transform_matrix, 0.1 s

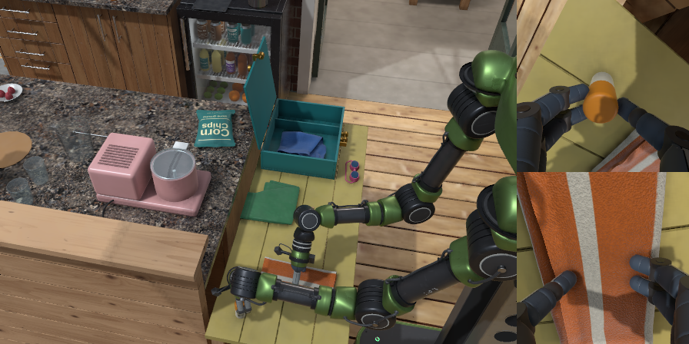R 498 -7 29, 1 0 -100, -6 -100 0, 53, tips 0 -36 145, 12 35 147, -12 35 146. L 659 147 68, 1 0 -100, 49 -87 0, 24, tips 0 20 145, 12 -22 147, -12 -20 146. Base. Camera 438 921 1472, 14 -68 -72, -98 -20 -1
right matrix: 0.998 -0.058 0.007 0.498 -0.058 -0.998 -0.004 -0.007 0.007 0.004 -1.000 0.029; gripper: 0.053; thumb: 0.000 -0.036 0.145; index: 0.012 0.035 0.147; middle: -0.012 0.035 0.146
left matrix: 0.870 0.494 0.007 0.659 0.494 -0.870 0.002 0.147 0.007 0.002 -1.000 0.068; gripper: 0.024; thumb: 0.000 0.020 0.145; index: 0.012 -0.022 0.147; middle: -0.012 -0.020 0.146
base: 0.000 0.000 0.000

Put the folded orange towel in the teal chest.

right matrix: 0.998 -0.058 0.007 0.498 -0.058 -0.998 -0.004 -0.007 0.007 0.003 -1.000 0.025; gripper: 0.054
left gripper: 0.010; thumb: 0.000 0.010 0.142; index: 0.012 -0.012 0.144; middle: -0.012 -0.012 0.144
